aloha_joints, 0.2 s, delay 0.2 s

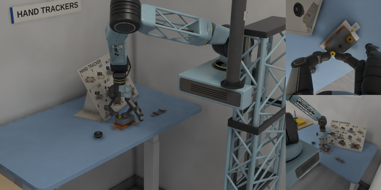R joints -65 69 -54 122 90 49 90, 550 183 908, 0 1 -100, -76 -65 0, 10, tips 0 -20 159, 30 104 172, 0 14 161, -30 104 172. Torso joints 693. Base. Camera -758 1565 1791, 60 -71 -38, -77 -64 0
[-1.138, 1.209, -0.941, 2.126, 1.564, 0.864, 1.572, 0.07, 0.000, -0.020, 0.159, 0.030, 0.104, 0.172, 0.000, 0.014, 0.161, -0.030, 0.104, 0.172, 0.693, 0.000, 0.000, 0.000]

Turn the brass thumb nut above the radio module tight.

[-1.140, 1.215, -0.943, 2.124, 1.564, 0.863, 2.239, 0.00, 0.000, 0.002, 0.144, 0.030, 0.099, 0.175, 0.000, -0.018, 0.137, -0.030, 0.095, 0.176, 0.692, 0.000, 0.000, 0.000]
